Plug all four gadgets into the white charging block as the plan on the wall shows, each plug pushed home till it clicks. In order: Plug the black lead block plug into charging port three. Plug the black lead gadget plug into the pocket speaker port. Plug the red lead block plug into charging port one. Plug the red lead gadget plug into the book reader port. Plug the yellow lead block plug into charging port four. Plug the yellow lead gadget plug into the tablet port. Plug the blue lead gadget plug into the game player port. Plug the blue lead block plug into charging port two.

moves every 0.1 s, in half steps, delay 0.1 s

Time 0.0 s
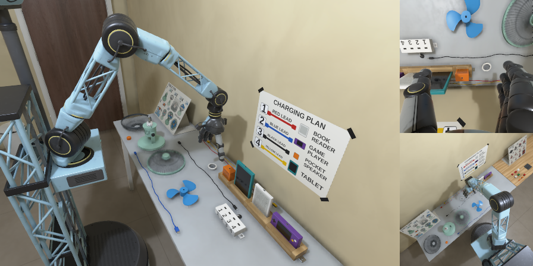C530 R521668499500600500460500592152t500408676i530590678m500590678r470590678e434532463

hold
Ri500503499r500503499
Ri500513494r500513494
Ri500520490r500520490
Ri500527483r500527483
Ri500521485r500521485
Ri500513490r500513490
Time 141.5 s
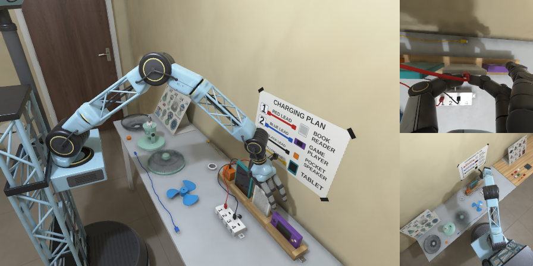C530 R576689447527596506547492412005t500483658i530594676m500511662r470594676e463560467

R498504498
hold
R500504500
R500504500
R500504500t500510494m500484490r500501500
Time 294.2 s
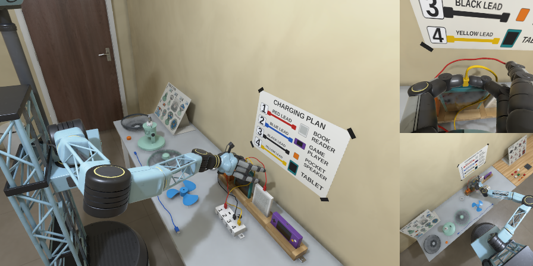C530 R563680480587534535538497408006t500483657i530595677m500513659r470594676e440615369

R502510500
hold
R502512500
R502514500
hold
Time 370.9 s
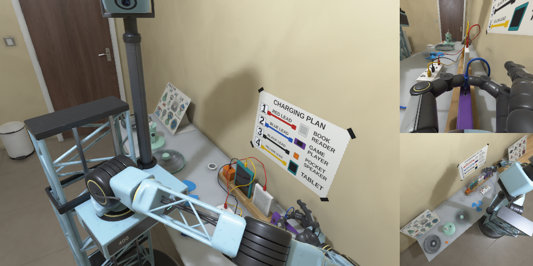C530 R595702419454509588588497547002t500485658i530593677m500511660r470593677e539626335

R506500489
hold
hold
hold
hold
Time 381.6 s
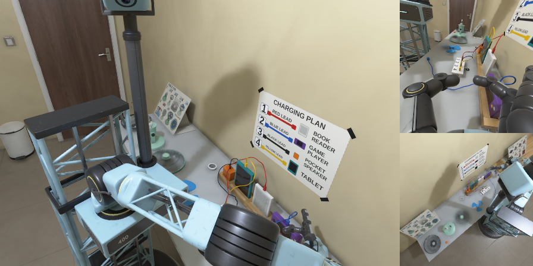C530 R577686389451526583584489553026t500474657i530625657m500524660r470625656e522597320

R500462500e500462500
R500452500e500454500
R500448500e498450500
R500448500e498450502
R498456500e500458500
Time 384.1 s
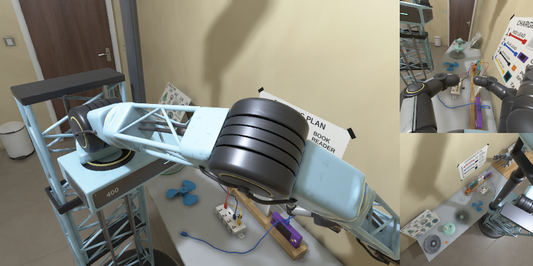C530 R577633389451526583584489553026t500474657i530625657m500524660r470625656e521543320

R500466500e500466500
R500468500e502468500
R500466500e502466500
R500462500e500464500
R500464500e500464500
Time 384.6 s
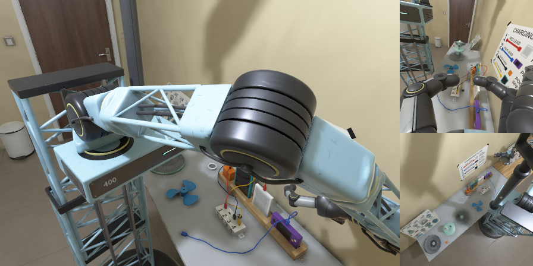C530 R578623389451526583584489553026t500474657i530625657m500524660r470625656e521534320

R498464500e500464500
R500466500e500466500
R500472500e502472498
R500480500e504478499
R500488500
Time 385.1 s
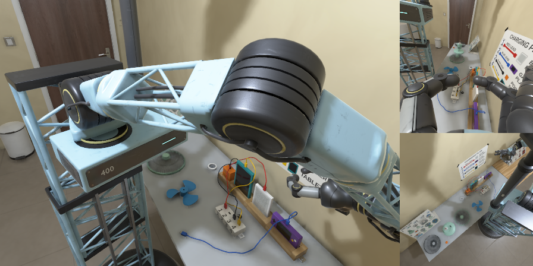C530 R578615389451526583584489553026t500474657i530625657m500524660r470625656e522526320

hold
hold
hold
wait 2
E505501
E523506
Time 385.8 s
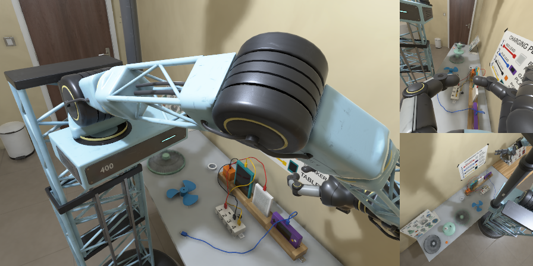C530 R578615390451526583584489553026t500474657i530625657m500524660r470625656e522525320

E552514
E585522
E615530
E638536
E652539
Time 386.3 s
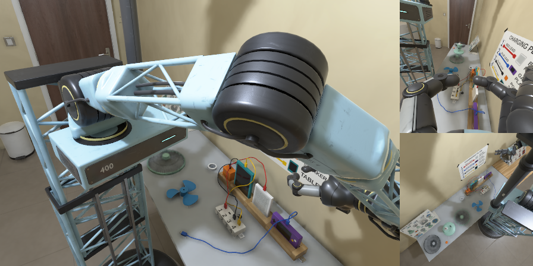C530 R578615390451526583584489553026t500474657i530625657m500524660r470625656e522525320

E656540
E649538
E632534
E607528
E574519
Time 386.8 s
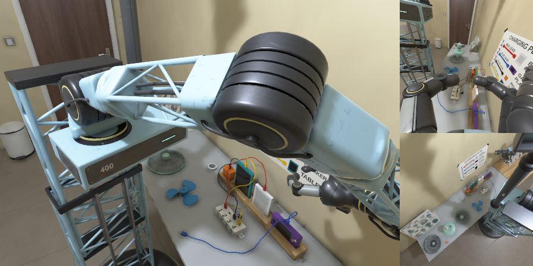C530 R578615390451526583584489553026t500474657i530625657m500524660r470625656e522525320

hold
hold
hold
hold
hold
hold
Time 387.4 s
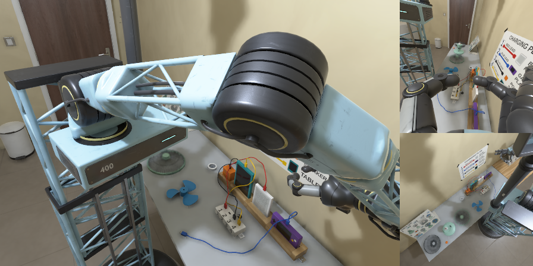C530 R578615390451526583584489553026t500474657i530625657m500524660r470625656e522525320

hold
R482520505498498496500
R464544511496496492500
R450562516492494490500
R442572516490494488500
R437578518490492486500
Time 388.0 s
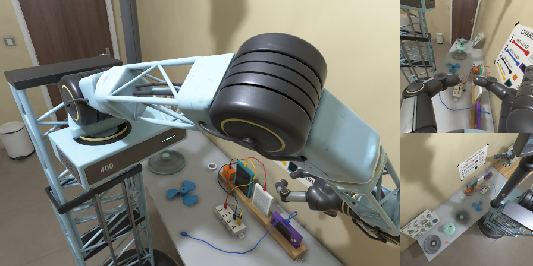C530 R568628393450533580581486556026t500474657i530625657m500524660r470625656e520525318

R435580518490492484500
R435580520488492484500
R437580520488492486500
R437580520488490486500
R437580520488490486500
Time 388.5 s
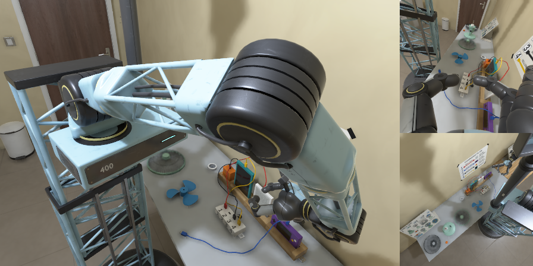C530 R550650398449547572575482564026t500474657i530625657m500524660r470625656e520527317

R437578520490490486500
R437578520490490486500
R437580520488490486500
R437580520488490488500
R437580520488488488500
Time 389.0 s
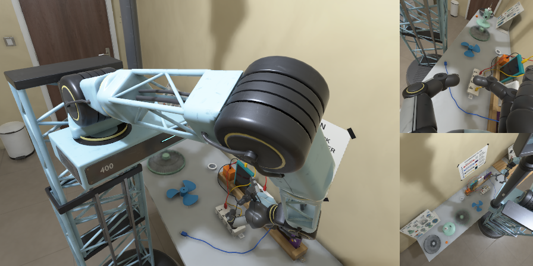C530 R533673403448558563566481573026t500474657i530625657m500524660r470625656e524533319

R437580520488488488500
R437578520488488488500
R435580520490488488500
R437580520490488488500
R435580520488488488500
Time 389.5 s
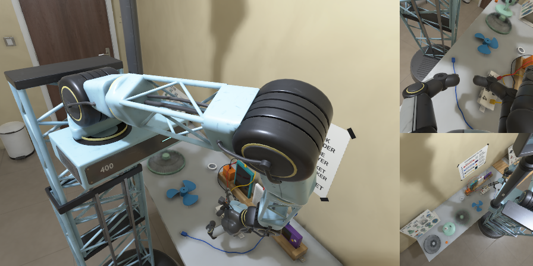C530 R515695408448568551556482581026t500474657i530625657m500524660r470625656e532543327

R439576520488488488500
R441572520490488490500
R448564516490490492500
R456554513492490494500
R468540511494492494500
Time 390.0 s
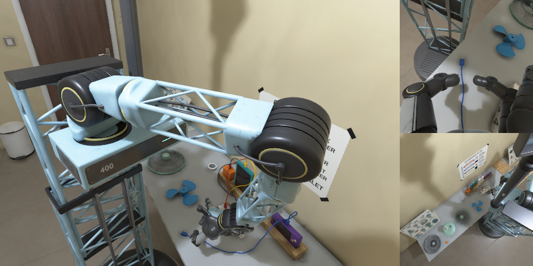C530 R500714412449576540546485588026t500474657i530625657m500524660r470625656e542555341

R478526507
R488512502498498498500
hold
hold
hold
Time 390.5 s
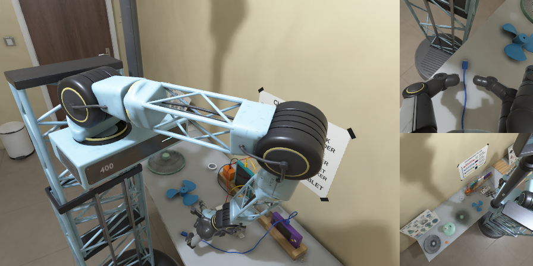C530 R497718413449578537543486589026t500474657i530625657m500524660r470625656e544557345

hold
R484518510
R467538521
R461546525
R465546523
R475540517
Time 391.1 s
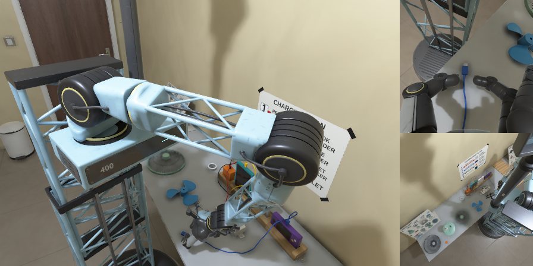C530 R491725417449577537544486589026t500474657i530625657m500524660r470625656e546568349

R488532508
R498518502
hold
R502506500500500498500t500499502
Rt500499503
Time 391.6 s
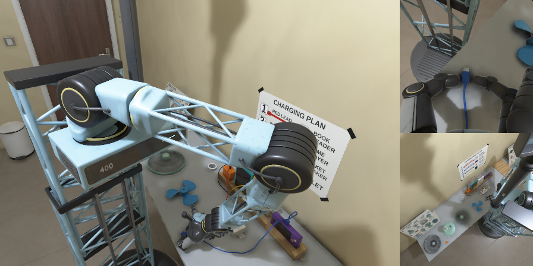C530 R488730419449578537544487589025t500475656i530625657m500524660r470625656e546571351

hold
hold
R504506502t500501502m500497500
Rt500503501m500495500
R506506502
Rt500503501m500495500
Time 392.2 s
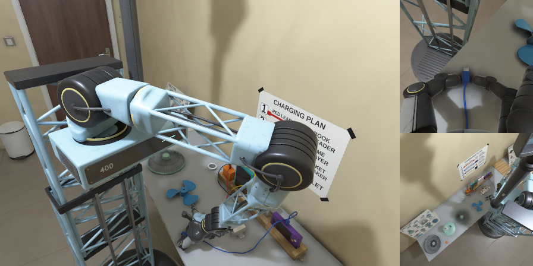C530 R488730419449578536544487589020t500477656i530625657m500521660r470625656e547571352

Rm500495500
Rt500502501m500495500
Rt500502501m500495500
Rt500503501m500495500
Rt500499501m500499499
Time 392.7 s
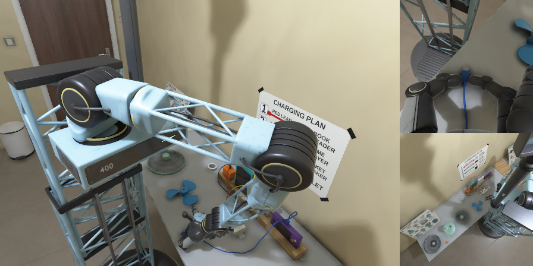C530 R489730419449578536544487589011t500479657i530625657m500514661r470625656e547571351

Rt500501500i500497502m500497497r500497503
Rt500502499i500493506m500494496r500494505
R502504500t500505498i500493506m500490495r500493506
R504498500t500510496i500492506m500482490r500492506
R504494500t500515492i500492506m500476484r500492506
R500488500i500492506r500492506
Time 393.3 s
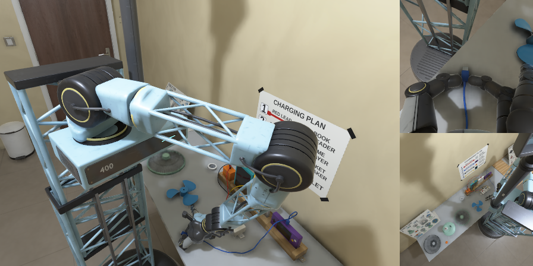C530 R489730419449578537544487589010t500479657i530615665m500512659r470616663e546571351

R498482500t500516492i500492505m500477486r500492505
R500476500t500513494i500492505m500482490r500492505
R500472500t500509496i500492505m500487494r500492505
R500470500i500492505m500488494r500492505
R500472500i500494503r500492504
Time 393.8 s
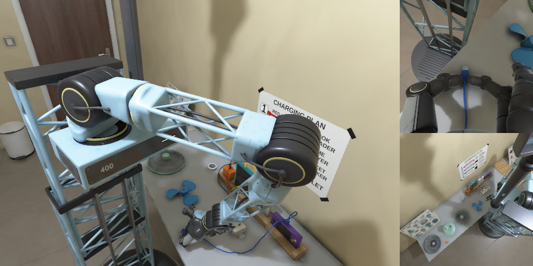C530 R489724419449578537543486589009t500480658i530603673m500513660r470604672e547564350

R498476500i500498501r500492504
R500484500i500499500r500494503
R500492500i500498500
hold
Ri500497501
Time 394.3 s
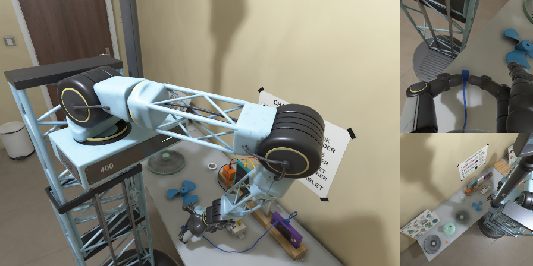C530 R489720419449578537544486589009t500480658i530597675m500513660r470595676e547561350

R500500500
R502496500500500498500
R510486500504498490500
R520474499505496482500
R528464499507492474500
R532458501509490468500
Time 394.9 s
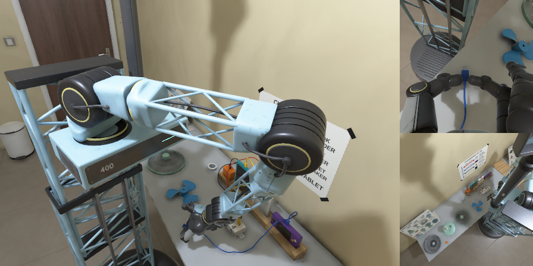C530 R492716419456581538540480589009t500480658i530595676m500513660r470594677e546553349

R534460503509490466500t500509495m500486493
R534464503507490466500t500511494m500484491
R532468503507490466500t500513493m500481489
R530472505507490464500t500512493i500499501m500482489r500499500
R528478505505490464500m500481488e507470526
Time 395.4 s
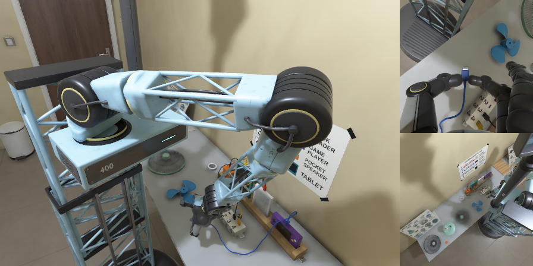C530 R502706420479589541521463591009t500480658i530595676m500513661r470594677e545539351

R526480507503488464500t500511493i500498501m500484490e509480534
R526484509503488464500t500512492i500499500m500481488e513486540
R524488509503490466500t500514491m500479486r500501500e515494544
R524490509501490464500t500516490m500476484e515506542
R524492511501488464500t500517489m500474482e515516544
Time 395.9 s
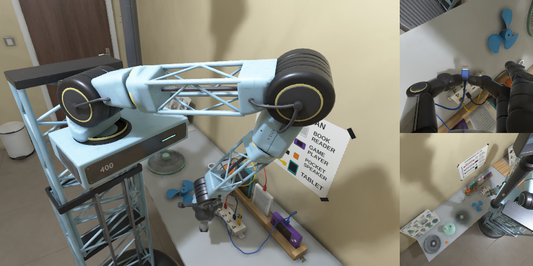C530 R510701422504590543498457590009t500480658i530593677m500513661r470594677e548536361

R522496511499488464500i500501500e517524543
R520500511499490464500e519532541
R520502513497490464500e517542539
R522502513497490462500e515552536
R520504513497492462500
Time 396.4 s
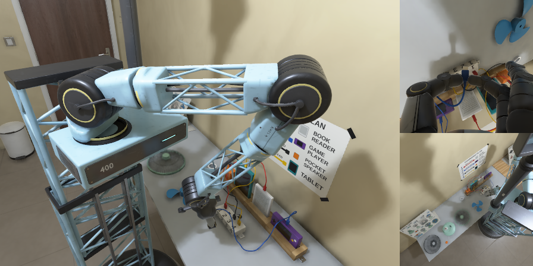C530 R517700425529585544474463589009t500480658i530595677m500513661r470594677e553544372

R520504513495492464500
R522508515495492464500
R523510517495492462500
R525512519493492462500
R529516523491494462500
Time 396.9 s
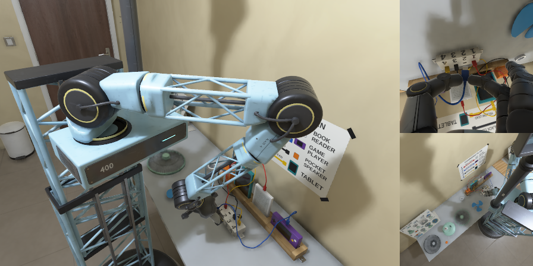C530 R524701429552573544456478587009t500480658i530595677m500513661r470594677e555560381

R533528531491494464500
R535538537493496468500
R537542539495498476500e497568534
R537542537498498486500e497546526
R531532529e499522520
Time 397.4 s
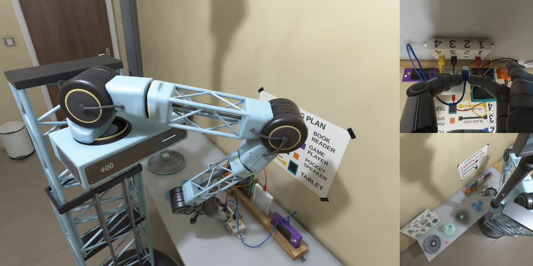C530 R534710438568560543449496586009t500480658i530595677m500513661r470594677e555577391

R521520521500500498500e500510514
R512508510e500502506
Rt500514490i500498500m500479487r500498500e500500502
Rt500511492i500496501m500484491r500496502
R498500500t500509494m500488494r500497501
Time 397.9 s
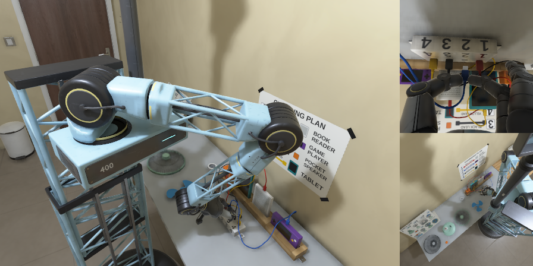C530 R538713442569559543448497586009t500480658i530593677m500513661r470593677e555579393

Ri500500501r500499500
Ri500502500r500502499
hold
hold
R502506500
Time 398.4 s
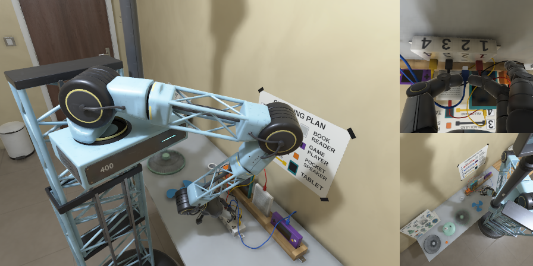C530 R538713442568559543448497586009t500481658i530593677m500513661r470593677e555579393

R504512500
R504514500i500501499r500501499
R504512500
R502508500
hold
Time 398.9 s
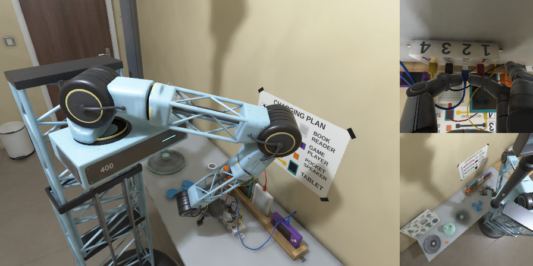C530 R539716442568559543448497586009t500481658i530594677m500513661r470594676e555581393

hold
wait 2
R500500498502500496500
R502500498504500494500
R502502500506500492500
R502502500508500492500
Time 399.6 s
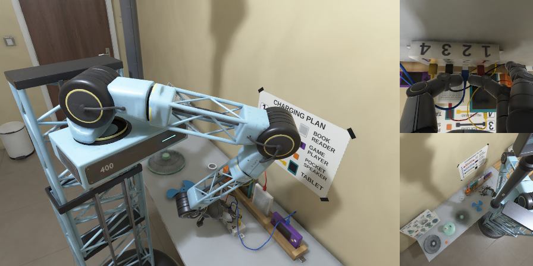C530 R539716442570556544448497586009t500481658i530594676m500513661r470594676e554584393

R500504500
R502504500502500498500
hold
R500504500
R500506500
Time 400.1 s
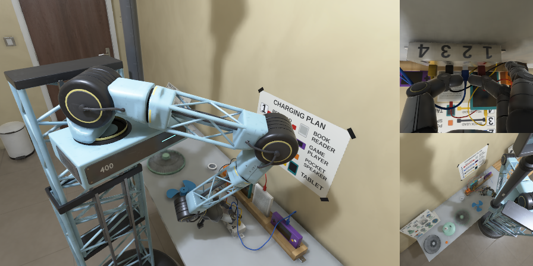C530 R540717442572552546448496586009t500481657i530594676m500513662r470594676e554586392

Rm500486491
Rt500510495m500483489r500501500
Rt500511494m500480486
Rt500512493m500477484
Rt500514492m500475482
Rt500515491m500472480
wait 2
Rm500472479
R502498502
hold
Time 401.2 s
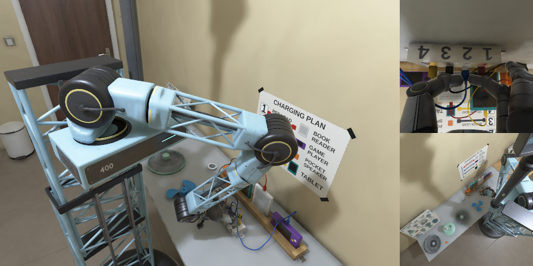C530 R539718442572552546448496585009t500482656i530594676m500514662r470595676e554587392

Rt500514493m500474481r500499501
R500500500t500511494i500499500m500478484r500498501
Rt500511495m500478485
Rt500507497i500497501m500484489r500497501
Rt500506497i500499501m500485490r500499500
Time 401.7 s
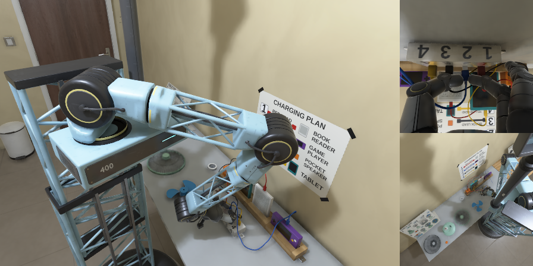C530 R540717442572552546448496585009t500482656i530593677m500514662r470593677e554586392

Ri500501500
Rt500507496m500484489r500502499
hold
R500500500502500502500t500507497m500485490
R500500498506500502500t500506497
R502500498508500504500t500507497i500501499m500484489
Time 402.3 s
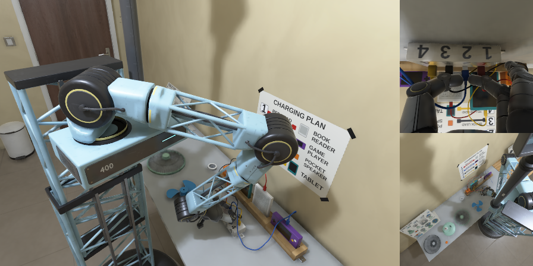C530 R539717442571553546448495586009t500481657i530593677m500514662r470594676e554586391

R502502500506500504500
R502502500504498502500t500509496m500481487r500501500
Rt500510495i500501500m500479485
R502504500t500512494m500476483
Rt500514493m500474481
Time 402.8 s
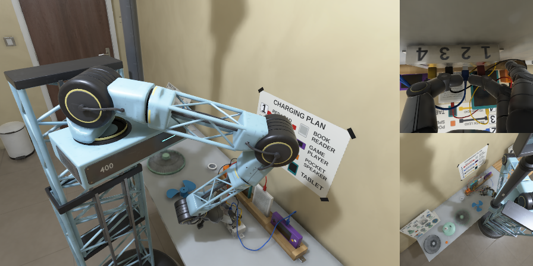C530 R539717442570552548448491585009t500481657i530595676m500514662r470595676e554586390

R502506502t500515491m500472478
hold
R502506500
R502506500
hold
